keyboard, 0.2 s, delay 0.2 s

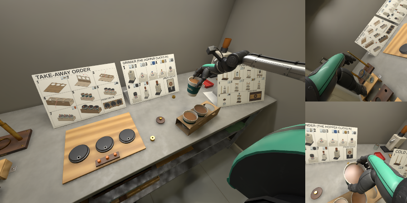R 246 326 570, -41 91 4, 10 0 100, 69, tips 15 9 124, 21 94 125, 4 92 125, -12 88 122, -28 89 109. L -534 330 80, -23 88 41, 6 43 -90, 96, tips 15 10 124, 21 -104 125, 4 -104 125, -12 -105 122, -28 -102 104. Base. Head -26 36. Camera 575, 2 64 77, 100 -4 0

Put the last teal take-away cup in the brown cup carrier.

R> d43 f16 w3 e6 x15 thumb 1 7 -3 index 0 -4 -1 middle 0 -1 -1
